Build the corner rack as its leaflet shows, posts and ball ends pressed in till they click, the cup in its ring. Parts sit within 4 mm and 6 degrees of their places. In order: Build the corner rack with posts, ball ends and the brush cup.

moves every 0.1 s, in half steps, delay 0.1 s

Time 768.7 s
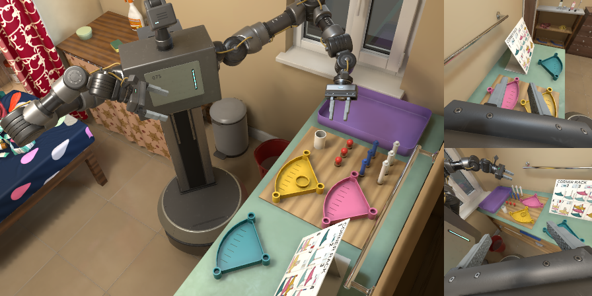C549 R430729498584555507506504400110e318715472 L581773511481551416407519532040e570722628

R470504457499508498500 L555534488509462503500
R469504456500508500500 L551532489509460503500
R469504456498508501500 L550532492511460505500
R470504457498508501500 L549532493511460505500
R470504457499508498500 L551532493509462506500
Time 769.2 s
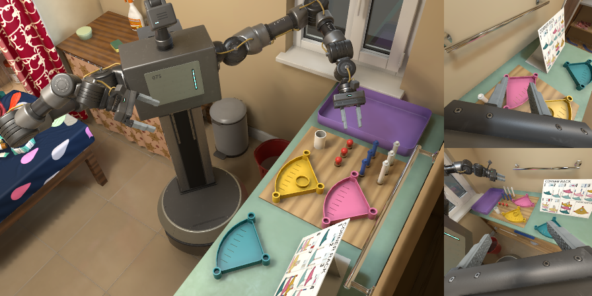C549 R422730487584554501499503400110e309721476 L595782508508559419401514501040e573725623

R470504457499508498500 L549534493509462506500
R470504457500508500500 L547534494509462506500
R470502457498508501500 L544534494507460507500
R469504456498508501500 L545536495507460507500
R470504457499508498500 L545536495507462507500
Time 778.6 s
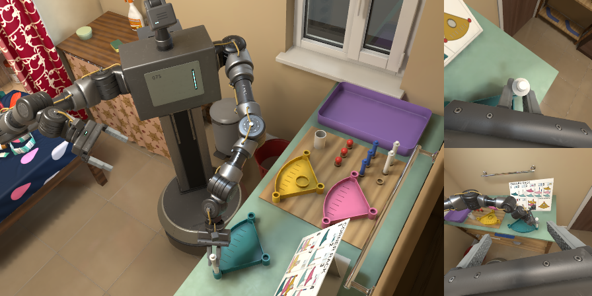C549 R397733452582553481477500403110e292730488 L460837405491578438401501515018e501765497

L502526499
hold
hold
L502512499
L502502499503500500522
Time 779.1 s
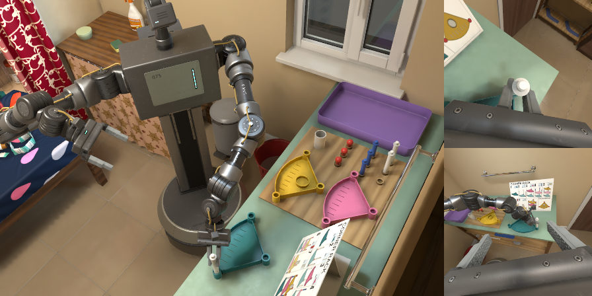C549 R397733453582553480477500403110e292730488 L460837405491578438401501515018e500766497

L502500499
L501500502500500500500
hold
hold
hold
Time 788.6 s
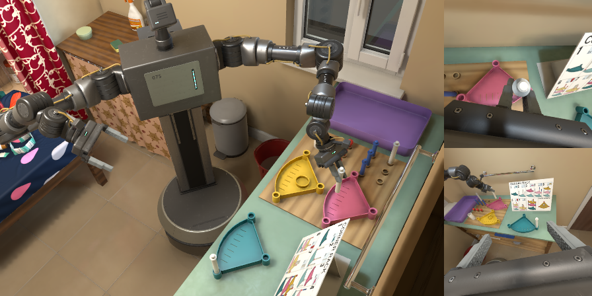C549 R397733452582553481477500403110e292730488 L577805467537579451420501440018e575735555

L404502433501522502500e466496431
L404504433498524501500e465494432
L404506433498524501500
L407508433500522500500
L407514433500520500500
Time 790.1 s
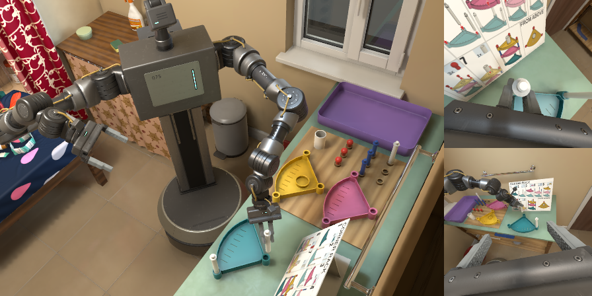C549 R397734451582553481477500403110e292730488 L508825418508579440401500487018e536747507

L499526498
L501512502
hold
hold
hold
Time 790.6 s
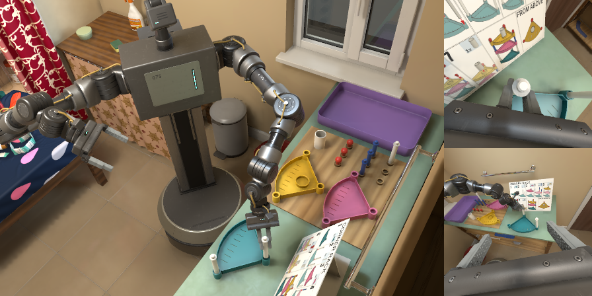C549 R397733452582553481477500403110e292730488 L507831417507579439401500488018e534751507

hold
L501504502
L500510500498500501500
L500520500
L500526500
L500528500
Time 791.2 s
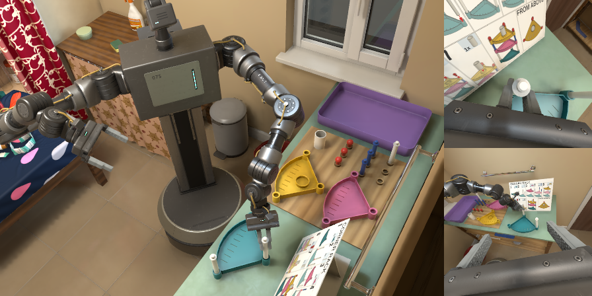C549 R397733452582553481477500403110e292730488 L507834417507579439401500488018e534754507

L500526500
L500522500
L501518502
L501522502
L501524502
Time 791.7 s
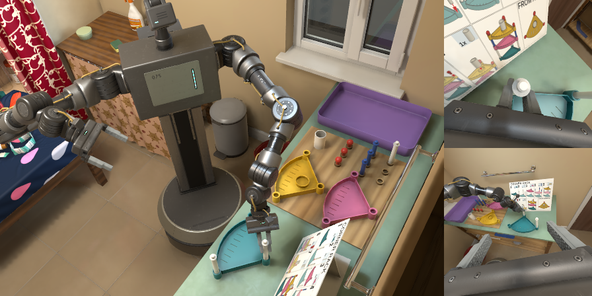C549 R396733452582553481477500403110e292730488 L507837417507578438401500488018e533756507

hold
hold
L501512502
L501502502502500499522
L501500502
hold
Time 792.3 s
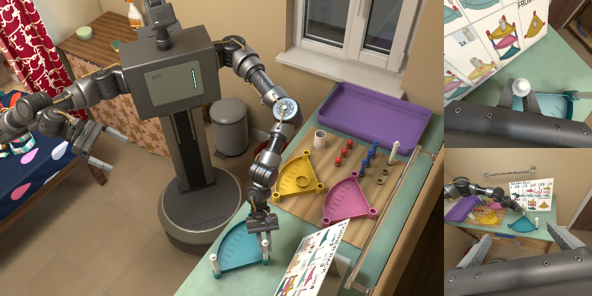C549 R397733452582553481477500403110e292730488 L507838417507579439401500488018e533756507

hold
hold
hold
hold
L500478503
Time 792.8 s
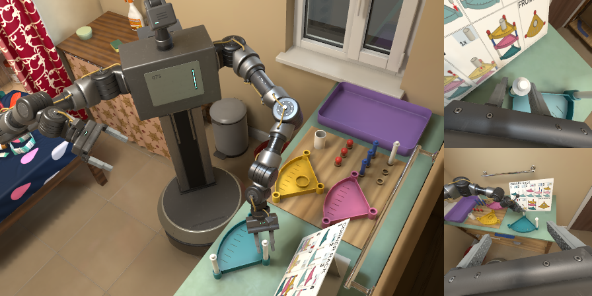C549 R397733452582553481477500403110e292730488 L507838417508579439401500488040e533756507

L500454507
L503428515500496500500
L508416526501494502500
L524412544501490502500e540434523
L542420561501488502500e556440534
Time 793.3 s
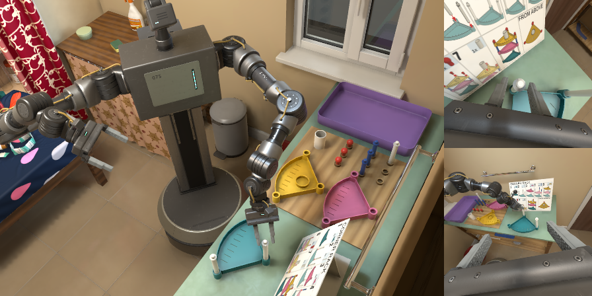C549 R397733452582553481477500403110e292730488 L507825420509579439401500486040e538748508

L561436570500486500500e562452547
L574452575502484499500
L584466578503482500500
L587472579503482500500
L590478576503480500500
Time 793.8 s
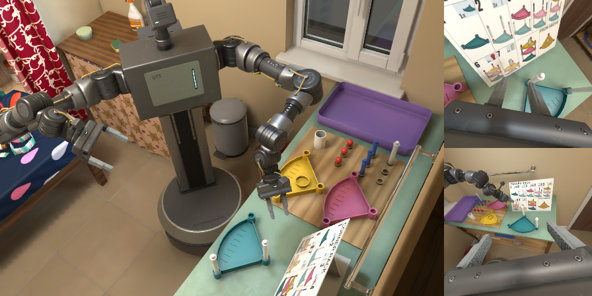C549 R397733452582553481477500403110e292730488 L523809438516579441404500474040e553736521

L591482575503480500500
L596484575503478500500
L596484572501478502500e547484574
L595486570501478502500
L595486570502476499500
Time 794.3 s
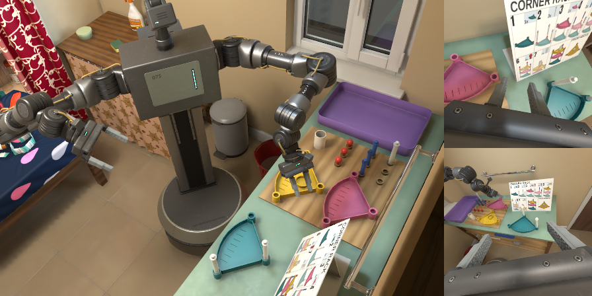C549 R397733452582553481477500403110e292730488 L546804457526580445410499457040e567733539

L595488570502476499500
L597490569503476500500
L597492569501476502500
L599492568501476502500
L599494568500476500500e520504571
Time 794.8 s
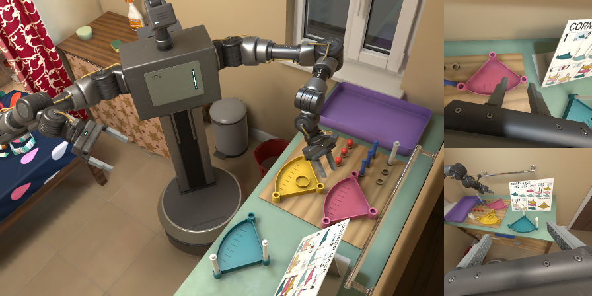C549 R397733452582553481477500403110e292730488 L571801475536581453421499439040e576732559

L596496567502478499500e515500567
L597498569503478500500
L597500569501476502500
L599502568500476500500
L599506568502478499500
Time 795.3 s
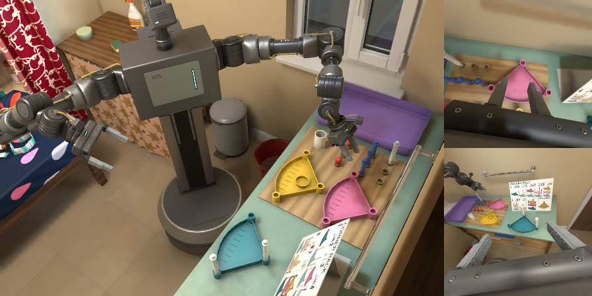C549 R397733452582553481477500403110e292730488 L596800492544581462435499424040e581734577

L596508567500480500500
L595510566500480500500
L594514568500480500500
L593520567500482500500
L593528567500484500500
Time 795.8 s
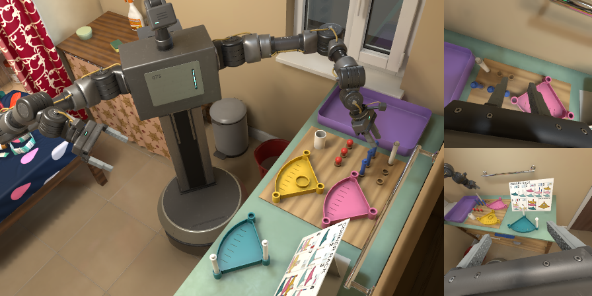C549 R397733452582553481477500403110e292730488 L622802510550582471450499413040e581738590

L591534564500484500500
L587546561500484500500
L578556553500486500500
L557562536502490499500
L534558518502494499500e503508481
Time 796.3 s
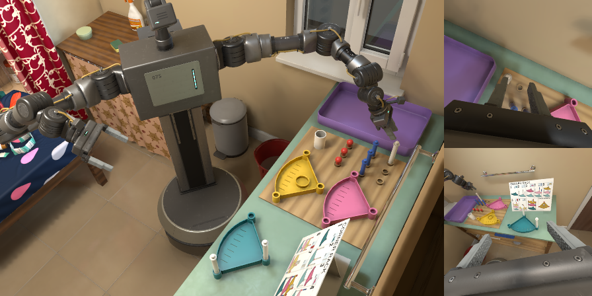C549 R397733452582553481477500403110e292730488 L644813526552582478463499407040e581742595

L513544505e502506482
L504526499e500504490
L500512500e500504497
Le502498499
hold
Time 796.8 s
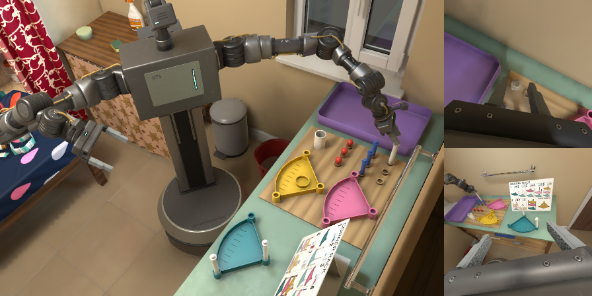C549 R397733452582553481477500403110e292730488 L649823528553582481466500406040e581743591

hold
hold
L502516499
L505534497
L508554497
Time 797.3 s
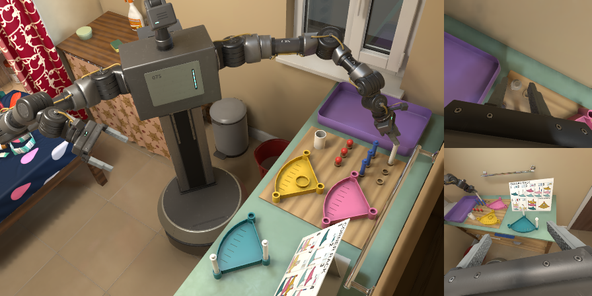C549 R397733452582553481477500403110e292730488 L649824528553582480466500406040e581743591

L509564496
L508564497
L506554498
L503538498
L503522500
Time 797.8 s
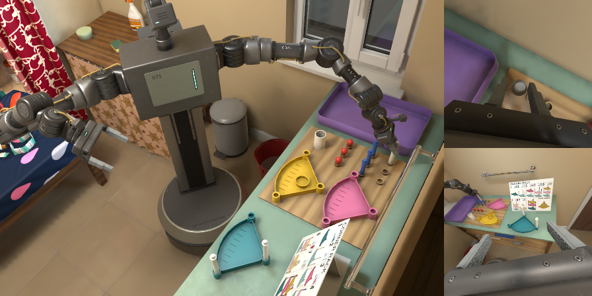C549 R397733452582553481477500403110e292730488 L651839527553582480466500406040e581749583

L500510500
hold
hold
L500498500500500500460
hold
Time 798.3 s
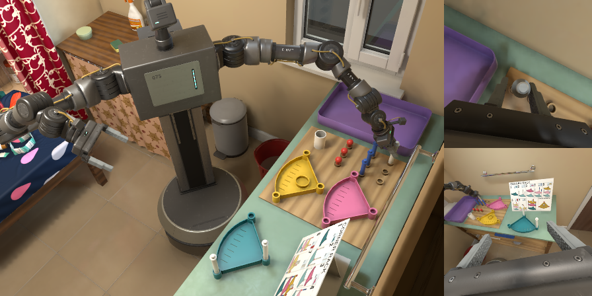C549 R397733452582553481477500403110e292730488 L652842527553582480466500406040e581751581

hold
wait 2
L500500500
hold
hold
L500480500
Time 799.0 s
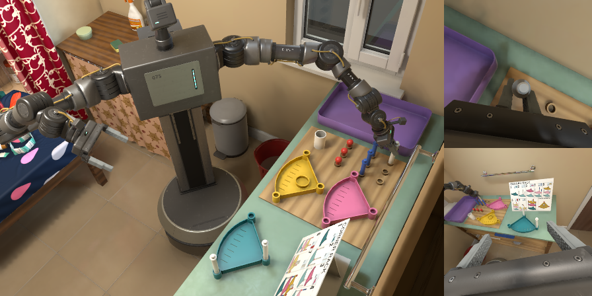C549 R397733452582553481477500403110e292730488 L652842527553582480466500406018e581751581

L497456500
L488428494500504500500
L474414484500508500500
L452412473500512500500
L433420464500514500500
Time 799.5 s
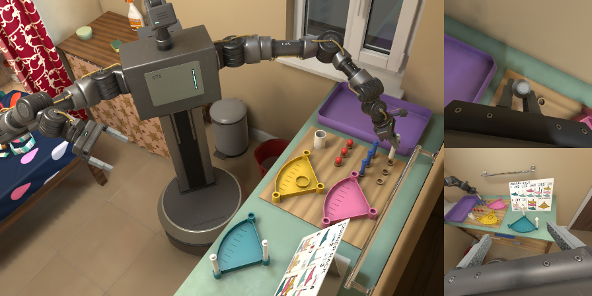C549 R397733452582553481477500403110e292730488 L648827525553582478462500407018e581745588

L419428457500516500500
L410440455500518500500
L403452455500518500500
L398460454501520502500
Re500502500 L392468453501522502500e500484490
